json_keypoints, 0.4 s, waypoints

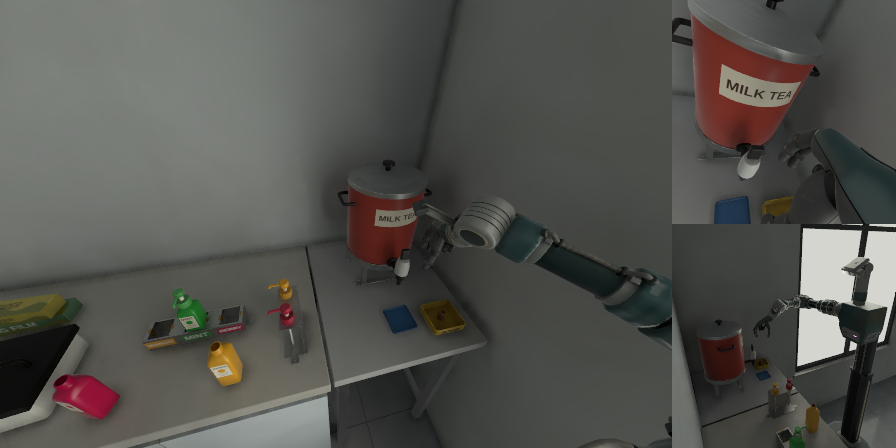R 491 -378 312, 13 17 -98, 81 -59 0, 62, tips 15 8 124, 24 85 125, 6 86 126, -10 40 66, -21 38 59. Base. Camera 135 -32 725, 78 -22 -58, -28 -96 0
{"arm": {"points": [475.3, -398.4, 428.8, 457.6, -353.6, 311.4, 524.1, -402.2, 311.7], "thumb": [14.6, 8.1, 124.1], "index": [23.9, 85.2, 125.4], "middle": [6.0, 85.7, 125.6], "ring": [-9.9, 40.1, 65.5], "little": [-21.5, 38.3, 58.8]}, "base": [0.0, 0.0, 0.000]}

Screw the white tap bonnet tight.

{"arm": {"points": [458.1, -399.5, 431.5, 444.5, -349.5, 315.7, 509.6, -399.8, 315.6], "thumb": [14.7, 8.2, 124.2], "index": [24.2, 85.1, 125.1], "middle": [5.9, 85.7, 125.2], "ring": [-9.9, 39.8, 65.7], "little": [-21.2, 38.3, 58.9]}, "base": [0.2, 0.1, 0.000]}
